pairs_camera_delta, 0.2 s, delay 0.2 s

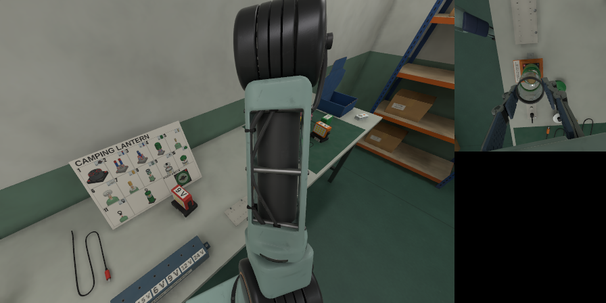R 185 51 718, 1 74 67, -77 -42 48, 52. Base. Camera 691, 0 -75 -66

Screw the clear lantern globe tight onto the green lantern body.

position x=-2 y=+12 z=+14 grip=-6 | base forward=+0 left=+0 turn_left=+0.0
